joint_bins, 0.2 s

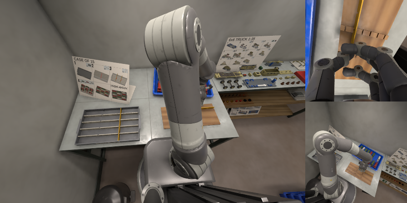R joints -36 29 -65 130 15 56 105, 391 -148 96, -13 -2 -99, -97 -19 14, 10, tips 0 -16 176, 30 -19 145, 0 17 178, -30 -20 145. Torso joints 695. Base. Head -5 57. Camera 10 151 771, 54 -4 -84, -8 -100 0

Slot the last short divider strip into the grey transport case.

161 142 134 112 136 138 121 16 128 128 128 128 128 128 128 128 128 128 128 128 128 128 128 128 128 128
